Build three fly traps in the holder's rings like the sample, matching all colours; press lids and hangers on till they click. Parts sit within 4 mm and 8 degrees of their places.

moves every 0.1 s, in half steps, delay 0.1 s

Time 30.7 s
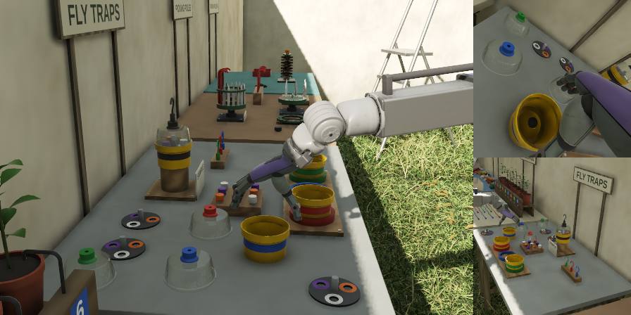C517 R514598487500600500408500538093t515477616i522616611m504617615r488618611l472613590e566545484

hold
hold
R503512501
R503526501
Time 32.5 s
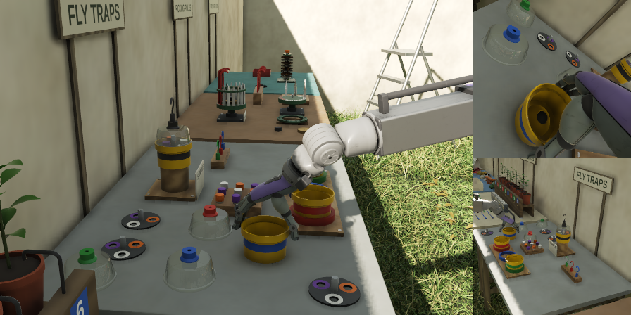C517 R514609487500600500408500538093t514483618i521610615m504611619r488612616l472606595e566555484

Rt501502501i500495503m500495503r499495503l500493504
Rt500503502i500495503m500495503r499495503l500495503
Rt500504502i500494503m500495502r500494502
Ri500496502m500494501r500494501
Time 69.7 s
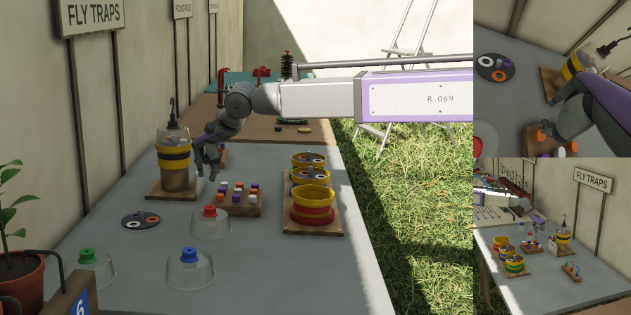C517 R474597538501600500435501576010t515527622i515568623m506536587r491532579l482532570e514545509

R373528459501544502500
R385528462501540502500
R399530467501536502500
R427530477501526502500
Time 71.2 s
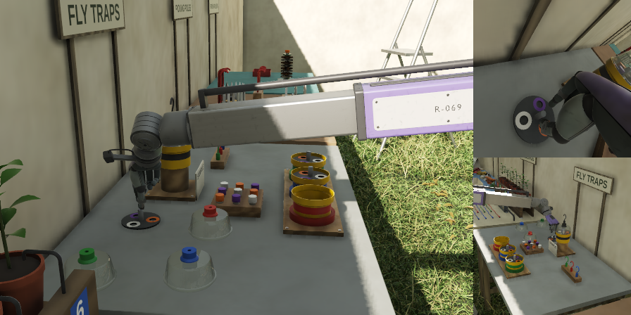C517 R441608527501600500469500595010t515527622i515568623m506536587r491532579l482532570e477554497

hold
R503506501501502502500
R501516502
R501528502
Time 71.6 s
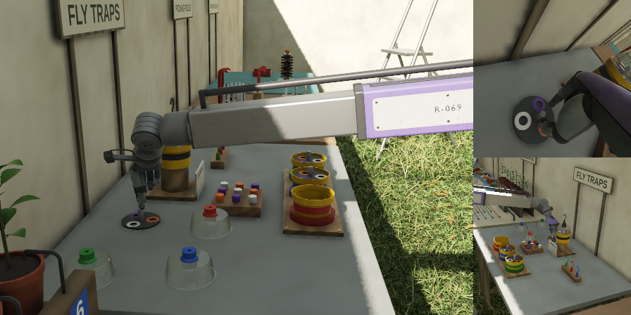C517 R441609528500600500470500595010t515527622i515568623m506536587r491532579l482532570e477555497

R503532501
R502530499
R502522499
R502512499
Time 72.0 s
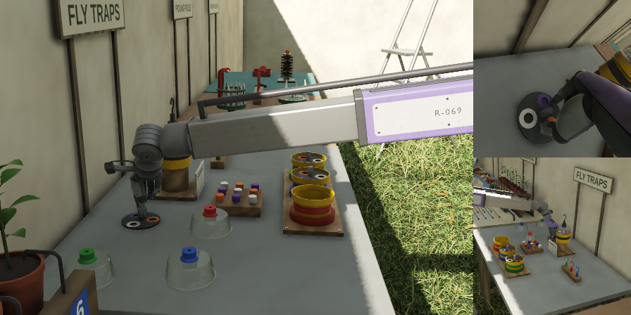C517 R441616528500600500470500595010t515527622i515568623m506536587r491532579l482532570e477561497

R503504501
hold
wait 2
Rt500504500i501495500
Rt500505500i501494499
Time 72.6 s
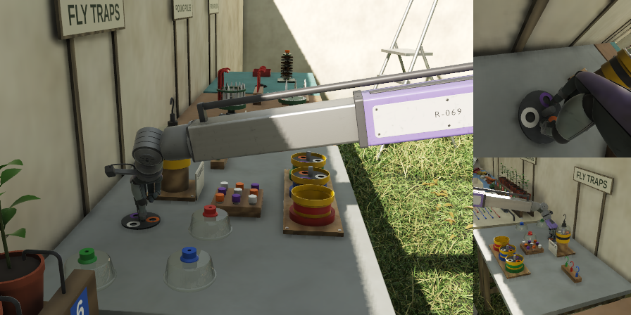C517 R441617528500600500470500595009t515528622i515567623m506536587r491532579l482532570e477562497

Rt500505500i501494499
Rt500505500
Rt500505500i500502500
Rt500504500
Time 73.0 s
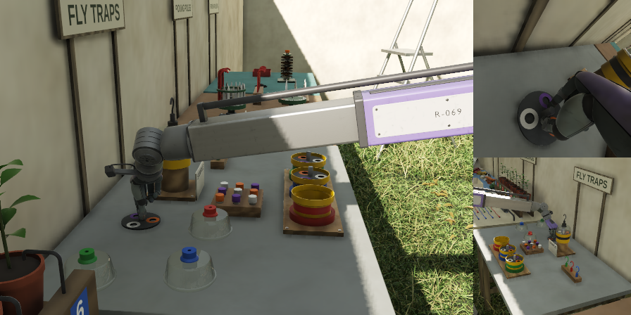C517 R441617528500600500470500595000t515534622i516562622m506536587r491532579l482532570e477562497

Rt500504500
Rt500505500i499503501
Rt500505500
Rt500505500i499506501
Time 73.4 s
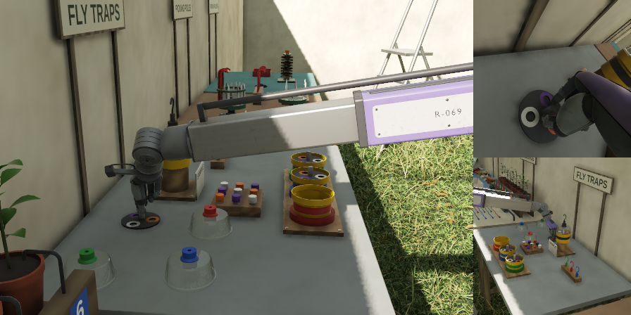C517 R441617528500600500470500595000t515539622i515566623m506536587r491532579l482532570e477562497

Rt500505499
Rt500507497i501493499m500499499l501500500
Rt501513494i502484497m500498496r500499496l501500497
Rt499503500i500496500m500499500r500499499l500500501
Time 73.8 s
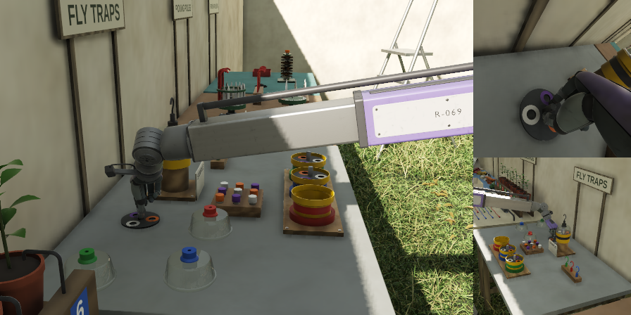C517 R441617528500600500470500595000t516541622i515565623m506537586r491532578l482532569e477562497

Rt500505498i500497500m500499500l500500501
Rt501512494i501491498m500498497r500499497l501500499
Rt502519490i503483496m500498496l502499496
Rt502518491m500498496
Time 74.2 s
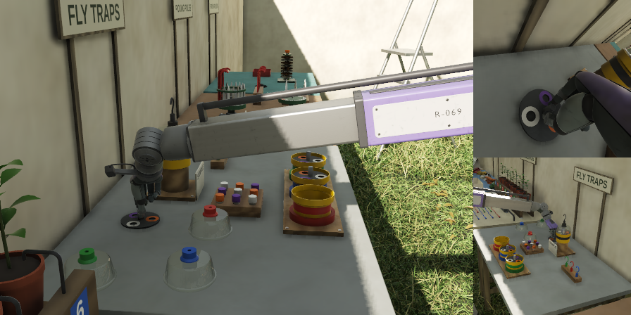C517 R441617528500600500470500595000t516542621i515564622m506536585r491531576l483531567e477562497

R507490496498494501500m500498496r500499496l501499496
R515476489498484501500m500498496r500499496l501499496
R528462476500468500500m500498496r500499496
R543454463500452500500t502517493m501498496r500499496l501500496
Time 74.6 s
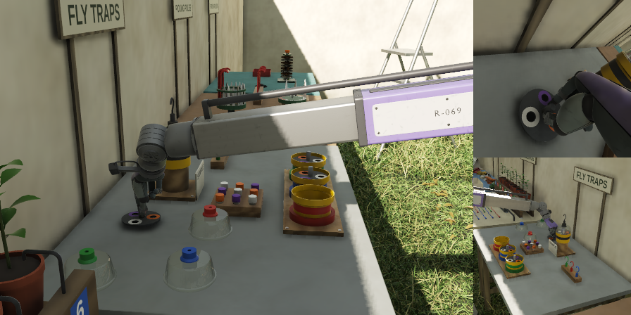C517 R443613525500600500460500592000t516542621i516564623m506535582r491529572l483530562e483558497

R554452453500438500500m501499496r500499496
R561454447501430502500
R566456443501426502500m500499496r500499496l500501498
R566458443498424501500
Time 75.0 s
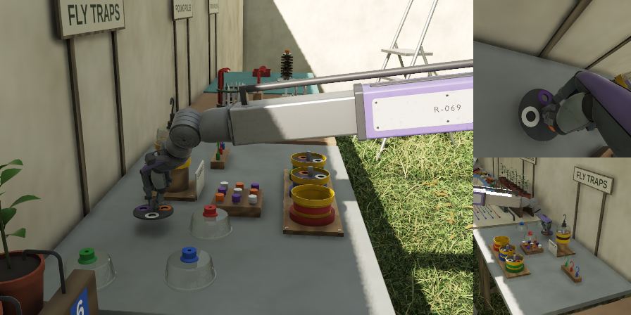C517 R453605516500600500427500568000t516542621i516564623m507535580r491529569l484530559e498552495

R566460443498424501500m500499496r500500496l500501498
R566462443498424501500m500499496
R568466442499424498500
R566468443500422494500m500499496r500500497
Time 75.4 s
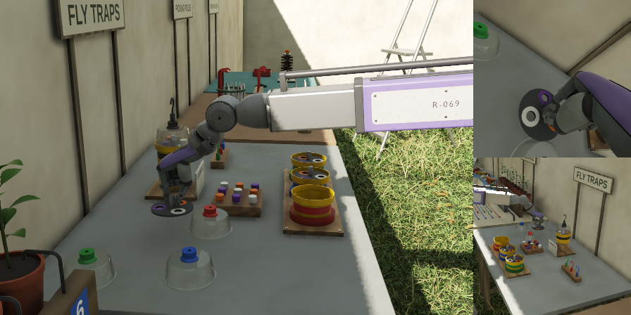C517 R466598504500600500403500523000t516542621i516564623m506534577r492528566l483531557e517545495

R565470441501422491500t502516492m500499496
R563474442501422491500
R562480444501426489500m501499496r500501498
R557484448500432487500
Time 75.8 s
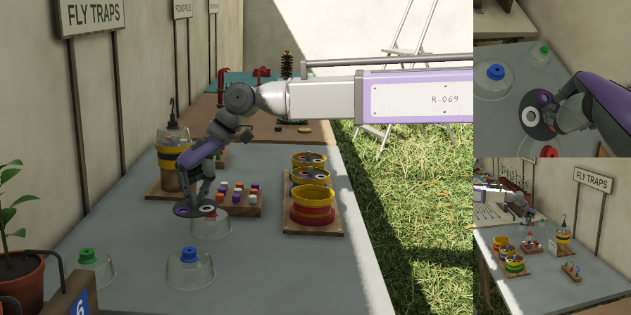C517 R481592492504600505407506464000t516542621i516565623m507533572r492528564l483531556e527538496

R547494456500444487500
R534506468500460487500
R519510481501476491500
R508506493
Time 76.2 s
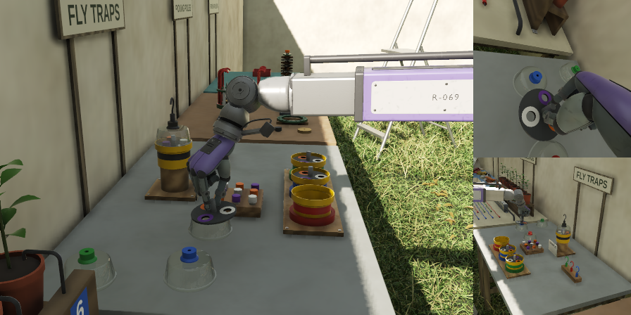C517 R488592485509599508422513438000t516542621i516565623m507533571r492529564l483531556e527537494

hold
R501500502499500498500
hold
hold
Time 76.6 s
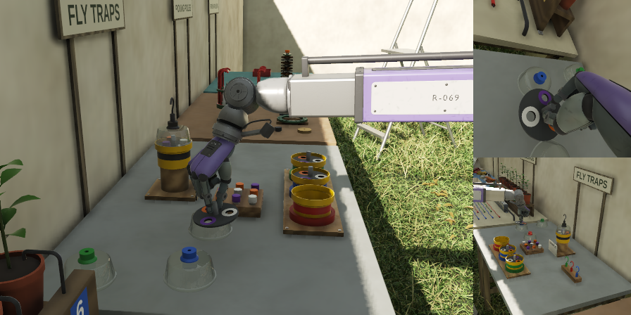C517 R488593485510599508423513437000t516542621i516565623m507533571r492529564l483531556e526538494

B495496500
B487489500
B477481500
R506496504 B469475500
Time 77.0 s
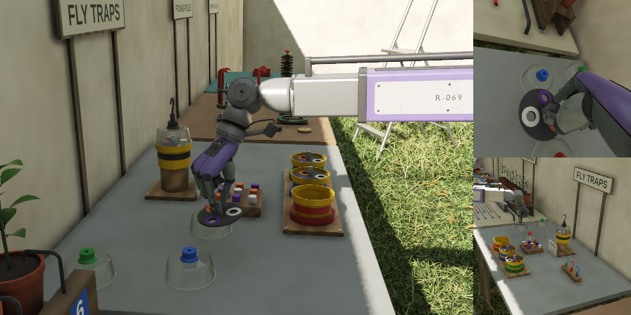C517 R494593488511599509423514437000t516542621i516565623m507533571r492529564l483531556e532537499

B462469499
B457465499
B454462500
B451459500
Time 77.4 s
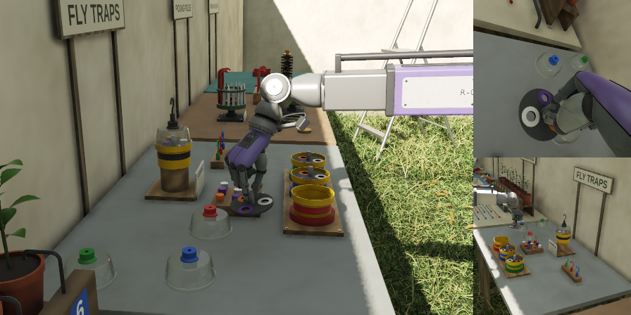C517 R513593503511599508423514437000t516542621i516565623m507533571r492529564l483531556e551538513

B451459499
B452461499
B456464500
B461468500
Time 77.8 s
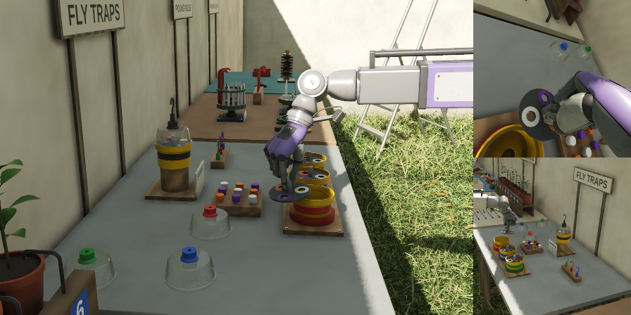C517 R535593520511599508423513437000t516542621i516565623m507533571r492529564l483531556e573538530

B467474500
B475480500
B484486500
Rt503515493 B493494500
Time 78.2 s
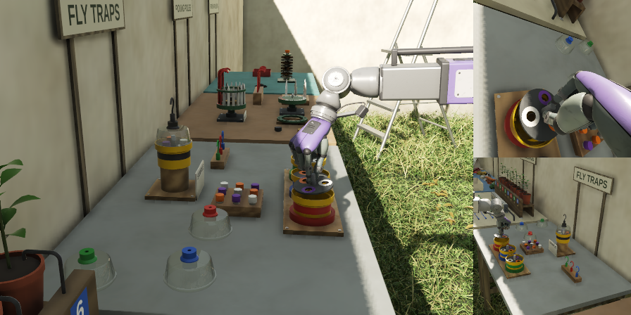C517 R546592528510599508423513437000t516542621i516565623m507533571r492529564l483531556e583538537

hold
hold
hold
hold
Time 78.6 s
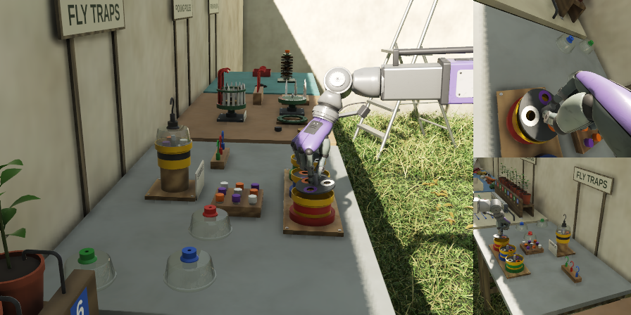C517 R547593529511599508423513437000t517542621i516564623m507533571r492529564l483531556e585538539

R502508506503508503500
R501518510504514507500
R500518506504510507500
R498510501
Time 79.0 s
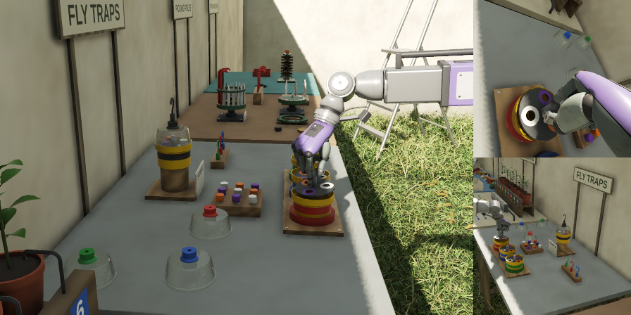C517 R547596530508599510419512443000t517542621i516564623m507533571r492529564l483531556e587540538

R497506497499502503500
R497506497497502505500
R503510501492500509500
R506514504490500514500
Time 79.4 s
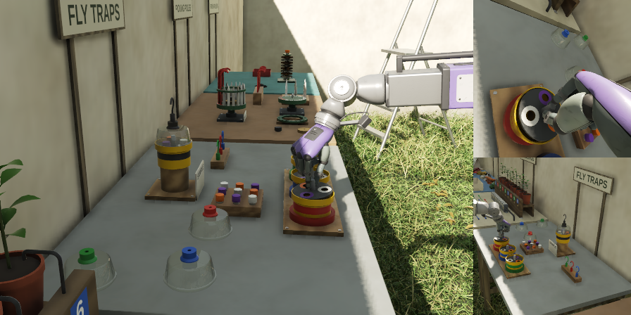C517 R546597529506599509418510443000t517542621i516564623m507533571r492529564l483531556e588541537

R508516506488500514500
R508514506491500511500
R506508504
R503502503499500503500
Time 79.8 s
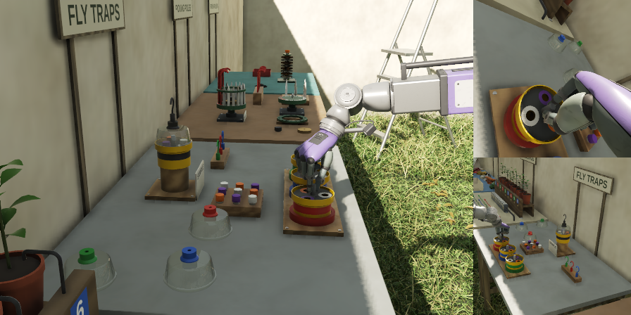C517 R547601530497600502418499443000t517542621i516564623m507533571r492529564l483531556e593547541

hold
hold
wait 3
R499500498
hold
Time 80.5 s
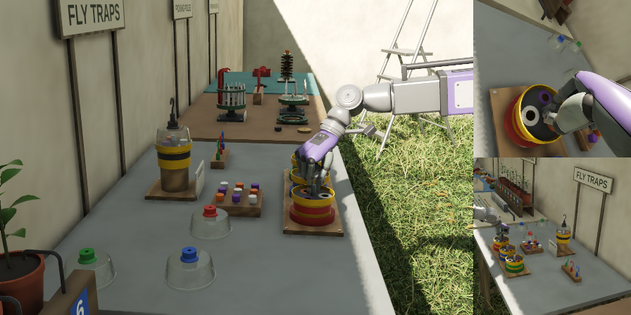C517 R547601530497600502418498443000t517542621i516564623m507533571r492529564l483531556e593547541

hold
R503500501
hold
Rt502511495i501488497r500500499
Rt500504498i500496499
R500498500t500499500i500501500r499500500l499500500
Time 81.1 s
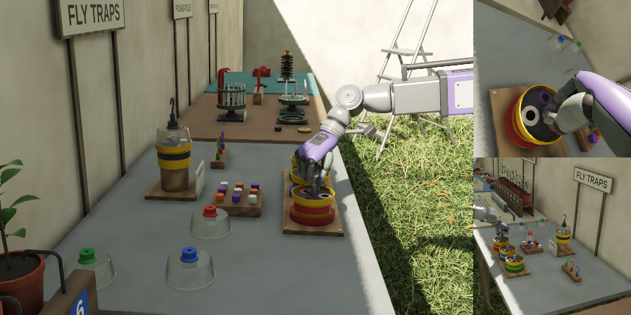C517 R547601530497600502418498443000t517542621i516564623m507533571r492529564l483531556e593547541

Rr499500500l500500499
Rt500499500i500501500r500500499l501500500
R503498501i500501500r501500500l501500500
Rt500497500i500503500m500500501l500500501
Rt500491500i500507500m500500503r500500503l500500506
